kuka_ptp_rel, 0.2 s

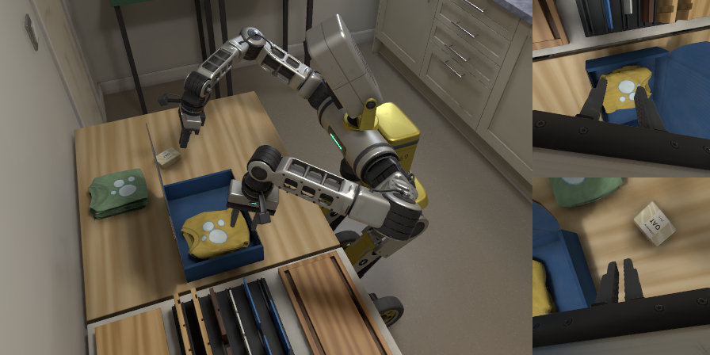R joints 128 37 -114 88 -75 78 51, 538 -197 131, 34 -1 -94, -7 -100 -2, 9. L joints 141 45 -116 91 -60 87 109, 470 229 202, 24 -11 -96, 90 -34 27, 40. Torso joints 231. Base. Camera 628 894 1052, -22 -66 -71, -94 33 -2

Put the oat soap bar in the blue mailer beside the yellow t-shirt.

R: GRIP(6.3)
